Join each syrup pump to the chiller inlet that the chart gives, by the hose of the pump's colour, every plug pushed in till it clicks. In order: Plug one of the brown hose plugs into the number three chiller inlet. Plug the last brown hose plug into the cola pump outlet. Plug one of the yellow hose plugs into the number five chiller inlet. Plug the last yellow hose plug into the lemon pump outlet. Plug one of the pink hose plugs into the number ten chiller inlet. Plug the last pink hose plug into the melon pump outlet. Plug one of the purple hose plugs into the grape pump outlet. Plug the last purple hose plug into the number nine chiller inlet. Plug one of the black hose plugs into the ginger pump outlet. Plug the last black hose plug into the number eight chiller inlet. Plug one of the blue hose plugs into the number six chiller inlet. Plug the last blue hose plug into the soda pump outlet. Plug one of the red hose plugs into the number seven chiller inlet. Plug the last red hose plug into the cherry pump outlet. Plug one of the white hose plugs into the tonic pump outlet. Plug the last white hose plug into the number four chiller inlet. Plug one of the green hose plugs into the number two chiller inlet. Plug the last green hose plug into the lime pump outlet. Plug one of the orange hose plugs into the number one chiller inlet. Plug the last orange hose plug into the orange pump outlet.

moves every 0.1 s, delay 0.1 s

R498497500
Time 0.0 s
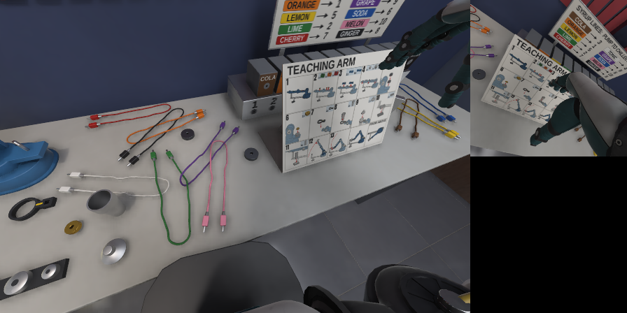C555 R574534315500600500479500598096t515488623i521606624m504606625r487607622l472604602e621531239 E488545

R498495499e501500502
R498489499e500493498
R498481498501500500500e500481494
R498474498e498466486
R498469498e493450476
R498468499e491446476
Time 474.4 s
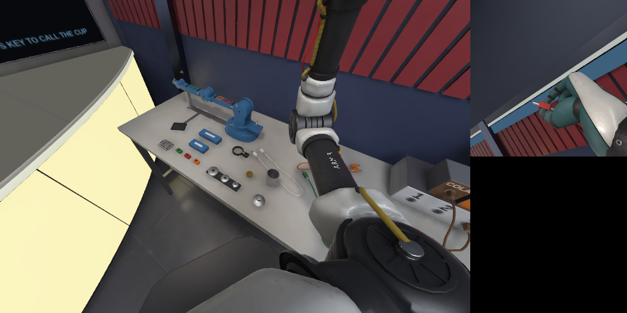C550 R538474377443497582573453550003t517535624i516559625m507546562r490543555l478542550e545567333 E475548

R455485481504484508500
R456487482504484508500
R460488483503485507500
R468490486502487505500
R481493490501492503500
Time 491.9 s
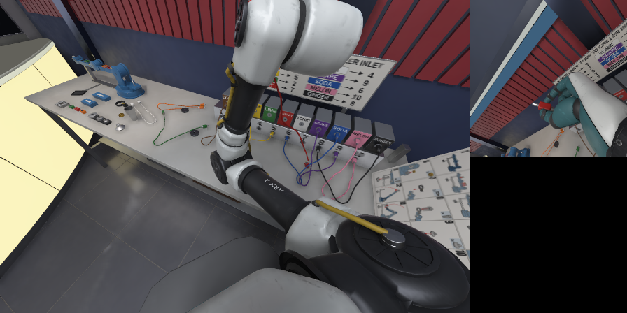C550 R508516362432507573574502568003t516534624i517559625m507546562r490543555l478542550e495587316 E475548

R502547504486506497500t503515495m500499501
R509551506486507495500
R516550508487508494500
R523548509489509491500
R526547509490509490500
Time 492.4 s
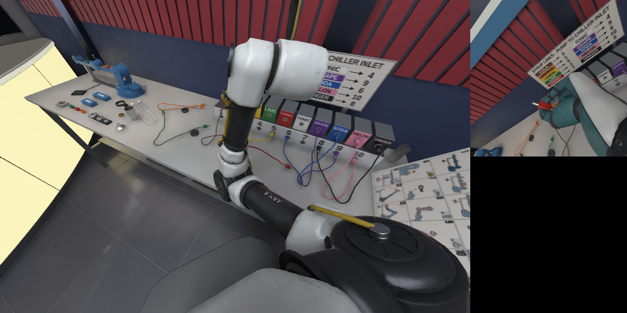C550 R512539365441527576581511558003t517534624i517559625m507545563r490543555l478542550e499600309 E475548

R528545508491508488500
R529543507491508488500
R530543506490508488500
R530543504489509489500
R530543503489509490500
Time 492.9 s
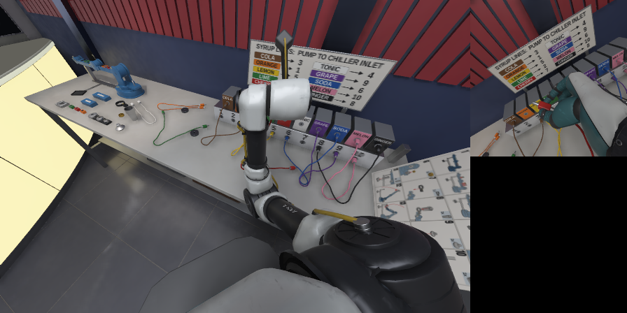C550 R527564370460550577590504544003t517534624i517559625m507545563r490543555l478542550e522617303 E475548

R531544504489511490500
R532542505490513491500
R533541505490514492500
R533541506491515493500t502517494i502484494
R534541506491517493500t501515495i501486495
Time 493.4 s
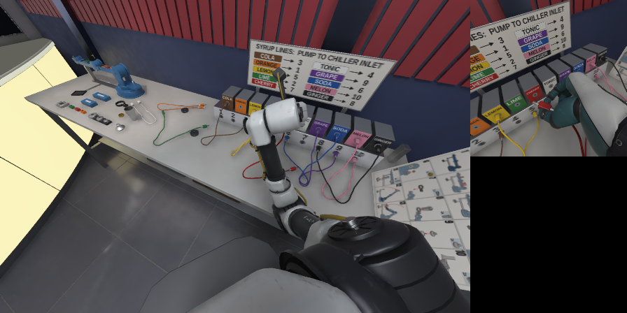C550 R542585372482567572596496528003t518534624i517559625m507545563r490543555l478542550e544624294 E475548

R533540506492517494500
R534541506493517495500
R533543506493518497500
R532544506494519498500t501516494i503484494
R528546507495519501500
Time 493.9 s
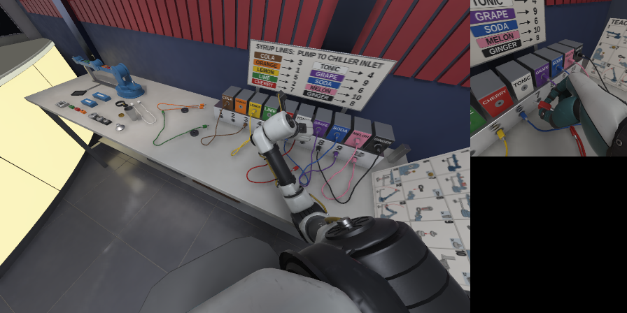C550 R561607376508577563599489501003t518534624i516559625m507545563r490543555l478542550e557625289 E475548

R525548507495519503500t500514495i502486494
R523548510497520506500t500516495i502484494
R522546512498521508500t501519493i504481492
R517535513500517508500t501523491i504478490r500500501
R512522510501512506500t501526489i504475488
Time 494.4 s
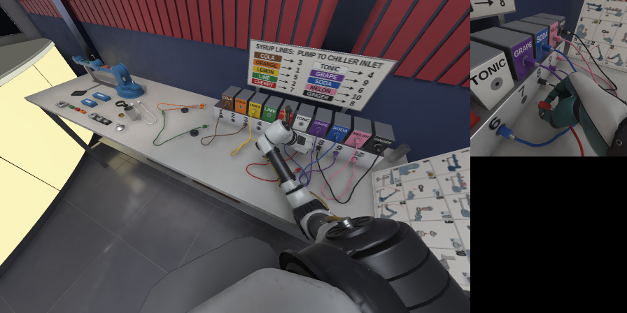C550 R576634380524583550593494465003t518534624i516559625m507545563r490543555l478542550e557623292 E475548

R506509505501506503500t502529487i503472485
Rt503532485i503469483
Rt503525490i504476489r500500499
R500497498501500500500t502517494i503484494m500501499
R500498499t501514495i502487495
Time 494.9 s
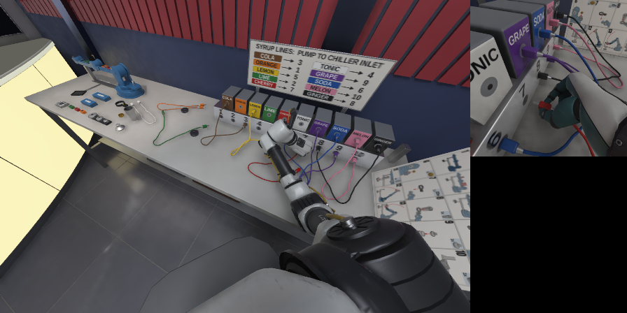C550 R580641383525584548589499454002t517535624i516558624m507545563r490543556l478542551e556621295 E475548

hold
R499498499i502486495
hold
hold
hold
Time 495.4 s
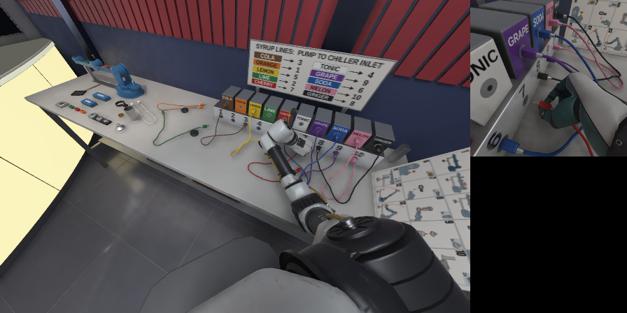C550 R580641383525584548589500454003t518535624i516559625m507546562r490543555l478542551e556621295 E475548

hold
R502498503497496502500
R505498507494492504500
R506497508495493503500
R504498506
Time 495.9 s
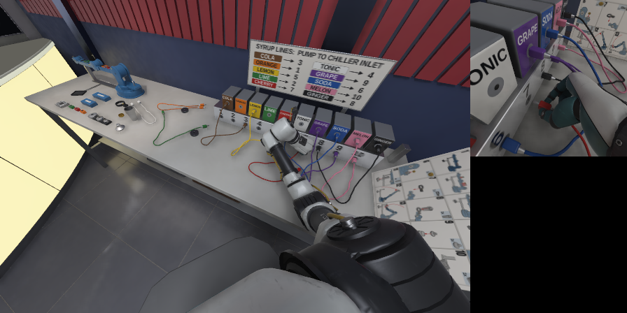C550 R581641385519587545592501460003t518535624i516559625m507546562r490543555l478542551e558620296 E475548

R502498505t499515495m500499501
R501497504500500500500
R501497503
R501498503
R502498503
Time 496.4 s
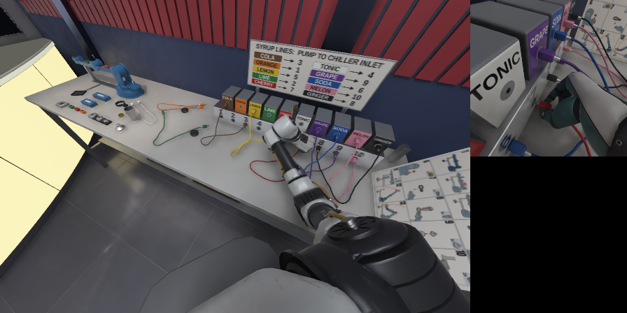C550 R582641388518588545592501461002t517535624i516559625m507545563r490543555l478542551e558618298 E475548

R501498503
Rt500518493i503482493
Rt501522491i504479491
Rt502525489i505476489
Rt502528488i505473487
